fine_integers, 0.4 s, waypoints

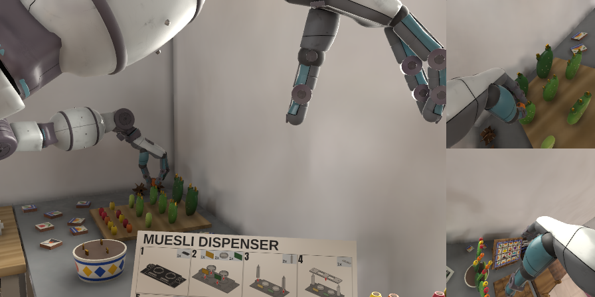R 697 -652 560, 8 -6 -99, 80 -59 10, 119, tips 21 -14 152, 30 130 154, 6 130 155. L 748 673 123, 0 5 -100, -98 18 1, 10, tips 21 -43 153, 34 -72 155, 9 -74 154. Camera 363 -1115 629, 34 92 -21, 94 -35 1
69657,-65152,55998,27241,13675,688,11900,2131,-1358,15191,2994,12960,15360,575,13029,15451,74824,67331,12271,-19912,23893,586,980,2114,-4302,15346,3378,-7226,15450,856,-7418,15430

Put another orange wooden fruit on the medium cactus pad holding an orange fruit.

69666,-65136,56003,27239,13676,688,11900,2124,-1353,15192,2996,12954,15362,572,13023,15453,74858,67335,12331,-19907,23870,597,1393,2102,-4138,15361,3378,-7424,15446,856,-7643,15449
